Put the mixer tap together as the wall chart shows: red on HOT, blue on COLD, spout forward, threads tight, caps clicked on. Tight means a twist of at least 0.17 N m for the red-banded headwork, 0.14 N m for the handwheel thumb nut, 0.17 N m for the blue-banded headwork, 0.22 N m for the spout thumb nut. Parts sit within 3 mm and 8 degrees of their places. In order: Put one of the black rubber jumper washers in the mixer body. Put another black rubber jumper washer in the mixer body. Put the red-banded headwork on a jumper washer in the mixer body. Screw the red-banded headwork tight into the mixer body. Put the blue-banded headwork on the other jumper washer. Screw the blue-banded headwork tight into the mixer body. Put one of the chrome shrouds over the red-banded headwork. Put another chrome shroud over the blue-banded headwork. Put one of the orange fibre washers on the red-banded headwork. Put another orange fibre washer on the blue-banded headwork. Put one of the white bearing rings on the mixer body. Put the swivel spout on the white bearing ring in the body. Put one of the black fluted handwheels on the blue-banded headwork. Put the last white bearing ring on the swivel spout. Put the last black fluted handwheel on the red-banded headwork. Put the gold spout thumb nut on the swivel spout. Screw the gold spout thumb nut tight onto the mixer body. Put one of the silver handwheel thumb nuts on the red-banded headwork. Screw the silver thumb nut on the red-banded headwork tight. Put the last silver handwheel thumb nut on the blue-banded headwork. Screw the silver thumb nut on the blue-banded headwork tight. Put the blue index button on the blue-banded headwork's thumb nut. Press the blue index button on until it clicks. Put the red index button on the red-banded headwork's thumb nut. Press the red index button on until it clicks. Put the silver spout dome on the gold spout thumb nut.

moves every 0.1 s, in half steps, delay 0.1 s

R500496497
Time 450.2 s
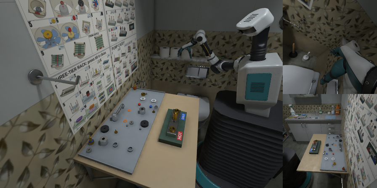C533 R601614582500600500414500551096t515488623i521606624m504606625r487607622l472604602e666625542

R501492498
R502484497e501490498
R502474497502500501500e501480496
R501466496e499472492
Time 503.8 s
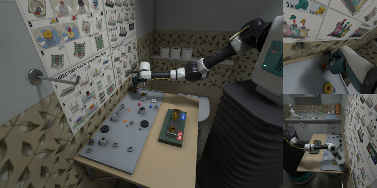C533 R485644495487599494458500591000t515537624i516556626m507545563r490543556l478542551e579593449

Rt500491500i499510500m500500502r500499502l500499501
Ri499508500m500499507r500498506l501498505
Rt500495500m500499505r500498504l500499504
Rm500497505r500498507l500499503
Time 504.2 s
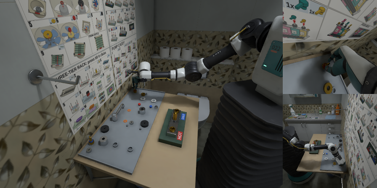C533 R485644495487599494458500591010t515529624i515564626m507545565r490542558l478541552e579593449

Rm499499504l501498503
Rm499499504r500499505l501498503
R504486498r500500502
R504472498m500500502r500500501l500500502
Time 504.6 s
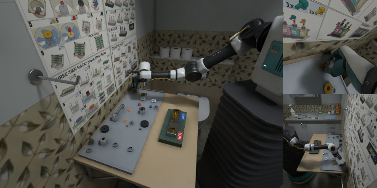C533 R485644495487599494458500591012t515528624i515566626m506542571r490540565l479538557e579593449

R511472495m500501502
R521484491l500501501
R520494492l500501501
hold
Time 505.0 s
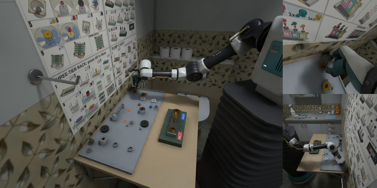C533 R487640495487599494458500591012t515528624i515566626m506543573r490540566l478538559e582594451

R504496498
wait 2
Rt500498500i500503500m500500502
Rt500488502i500514502m499499514
Rt500474502i502525502m498515537
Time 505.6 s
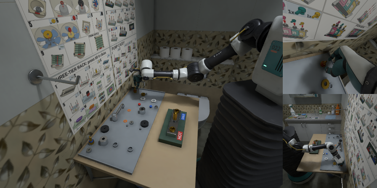C533 R488640494487599494458500591014t515527624i515568626m506543575r490540566l478539559e583595452

Rt501467499i506531499m498548547
Rt501471497i506524497m499561536
Ri507516496m502543515
Rt500492498m502523501
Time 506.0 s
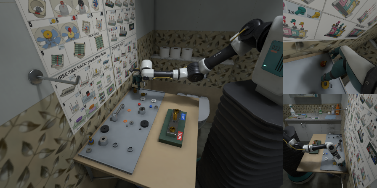C533 R488640494487599494458500591089t515492624i521601626m504592626r490540566l478539559e583595452

Ri502503499m502509499
hold
hold
hold
Rt500503501i500498501m500498500
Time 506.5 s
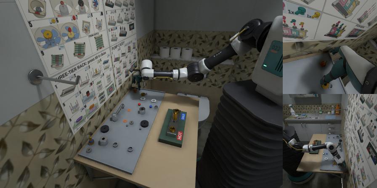C533 R488640494487599494458500591096t515488623i524606624m506606625r490540566l478539559e583595452

R501492498t500517501i500484501m500487500
R501486498500498500500t500516501i500485501
R501478498500496500500t500513500i500488500m500488500
R503474500501492498500t500510499i500490499m500488500
R501472498502486497500t500513500i500488500m500488500
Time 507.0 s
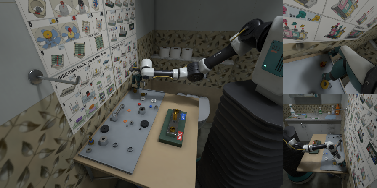C533 R488638494487599494457500590073t515504624i524591625m506593625r490540566l478539559e583594452

R500472500502480497500t500513500i500488500m500488500
R497476500502474497500t500505500i500495500m500490500
R496478499502468497500t500503500i500495500m500495500
R496484499504464495500t500498500i500499500m500501500
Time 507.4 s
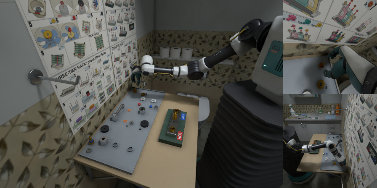C533 R487633495491599494444500583047t515516624i524578625m506579625r490540566l478539559e584593455

R497488500505462496500t500508499i500495499m500497499r500500499l501500499
R497492500505462496500t500502500i500499500m500498500r500500501l501500500
R497494500505464496500t500510499i500495500m500494499r500500499l500500499
R496496499505464496500t500499501i500501501m500501501r500500501l500500501
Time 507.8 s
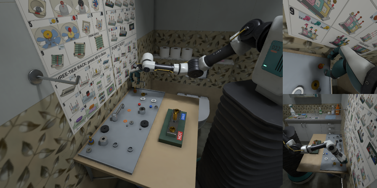C533 R486631495496600496424499565040t515520624i524574625m506576625r490540565l479539559e585591459

R496498499505466496500m500500501
R498498499504470498500t500496501i500502500m500501501
R498498499506474499500
R501500498503482500500
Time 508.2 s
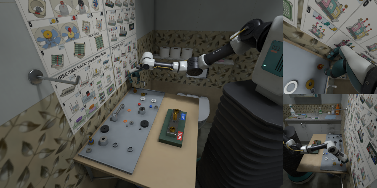C533 R485632495499600498410500544041t515520625i524575626m506575626r490540566l479539560e584589461

R501500498502488501500
R501504498
R501506498500498500500
R502508497
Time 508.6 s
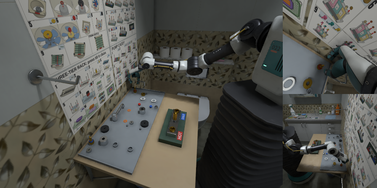C533 R485633495499600500406499535041t515519625i524575625m506575626r490540566l479539560e584589462

R504508498
R504508498
R501504498
R501502498
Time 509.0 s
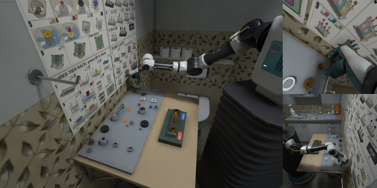C533 R485636495500600500406500534041t515519625i524575625m506575626r490540566l479539560e584589461

R502502497
R504502498
hold
hold
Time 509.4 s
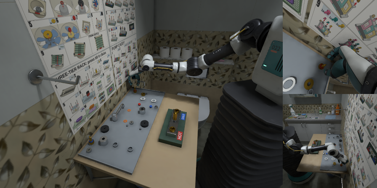C533 R484637495500600500406500534041t515519625i524575625m506575626r490540566l479539560e584589461

hold
hold
R502506497
R502518497
R504536495
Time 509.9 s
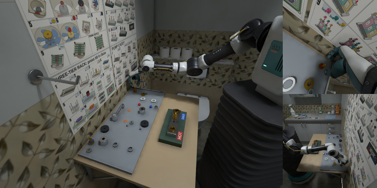C533 R485639495499600500406500534041t515519625i524575625m506575626r490540566l479539560e584589460

R504544498
R504546498
R501538498
R501526498
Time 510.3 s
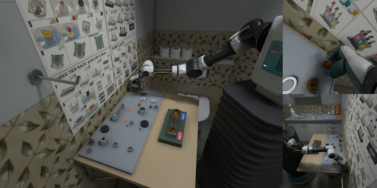C533 R485648495500600500406500534041t515519625i524575625m506575626r490540566l479539560e582591457

R502516497
R504506498
hold
hold
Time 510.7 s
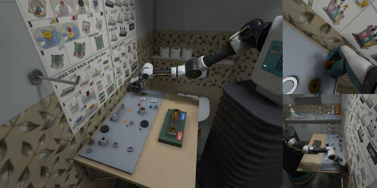C533 R485652495500600500406500534041t515519625i524575625m506575626r490540566l479539560e581591455

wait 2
Rt500506500i500495500m500494500
hold
Rt500506500i500495500m500494500
Rt500506500i500495500m500494500
Rt500505500i500495500m500494500
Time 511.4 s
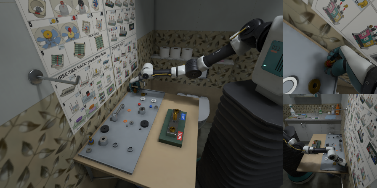C533 R485652495499600500406499534030t515525625i524570625m506569626r490540566l479539560e581591455

Rt500505500i500495500m500494500
Rt500500499i500495500m500494500
Ri500495500m500499499
Rt500507498i500498499m500497498
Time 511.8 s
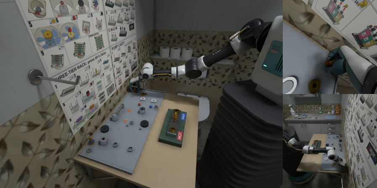C533 R485652495499600500406499534023t515527625i524565626m506564626r490540566l479539560e581591455

Rt501518496i499497499m500494497r500500497l500500498
Rt502524494i499494498m499491497l501500497
Rt501518495i499494498m499492497r500500497
R504488498t501516495m499491496r500500497l501501497
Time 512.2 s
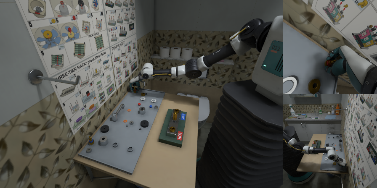C533 R485652495499600500406499534020t516530624i524565625m506564626r490540564l479539558e581591455

R504478498i499492497m500490496r500500497
R510472497t501516495r500500497l500500498
R517472493r500500497l500500498
R519478491t501518494i498492498m500490496l500500498
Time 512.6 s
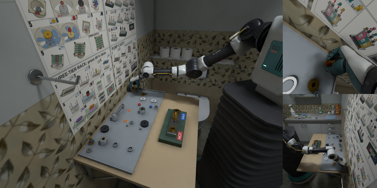C533 R485649495499600500406499534019t516530624i524564625m506564625r490540561l479540555e583591457

Rt501520494i498491498m500489496r500501497l500501498
R504494498t501521493i498490497l500501498
Rm500488495l500501498
Rr500501499
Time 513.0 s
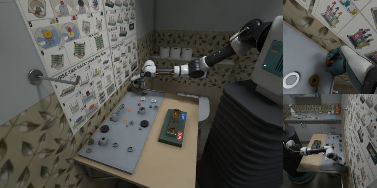C533 R487647494499600500406499534019t515530624i524564625m506564626r490541558l479541553e586593459

R502490497l500501499
R502476497e496478499
R503460500t502521493r499501499e495458496
R503444500e495446496
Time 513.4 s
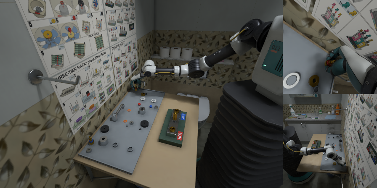C533 R487646494500600500406500534019t515530624i524564625m506564626r490542557l478542551e587592459

R504444498e496448499
R502448497e497452498
R502454497e495454496
R504458498e495454496
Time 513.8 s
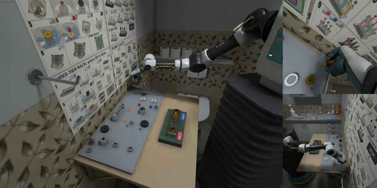C533 R487634494499600500406499534019t515530624i524564625m506564626r490542556l478542551e586581459

R503460500e495452496
R504470498e492458494
hold
hold
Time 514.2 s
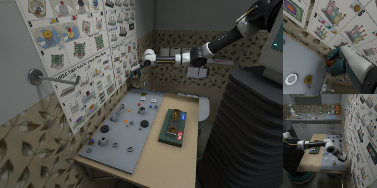C533 R487627494500600500406500534019t515530624i524564625m506564626r490542556l478542551e586572458

hold
R501494498
hold
B500501499
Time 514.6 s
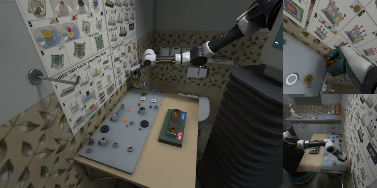C533 R487627494500600500406500534019t515530624i524564625m506564626r490542556l478542551e586571458

B501507497
B503517493
B505528489
B506538485
